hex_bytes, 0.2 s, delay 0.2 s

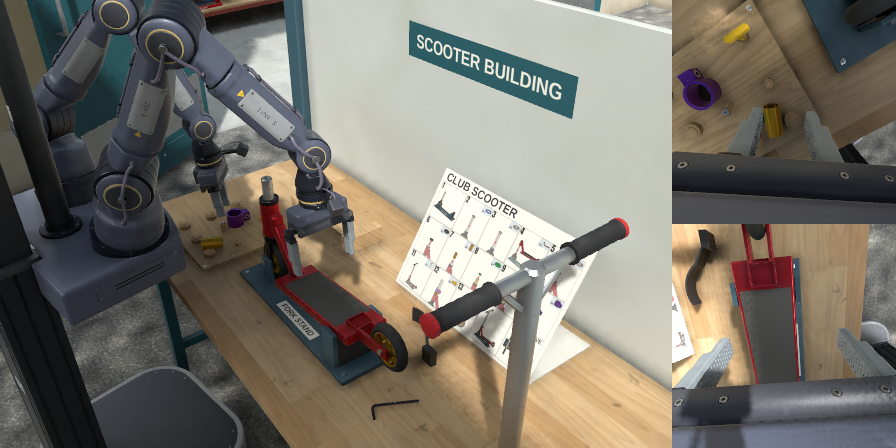R -61 761 1062, 6 99 -10, -84 0 -55, 110. L -328 858 1437, 11 99 -3, -5 -2 -100, 43. Base. Camera 1723, -3 54 84, 100 5 0

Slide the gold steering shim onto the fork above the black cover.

80080080080080080000079D7B688581F79672D9AC800800800
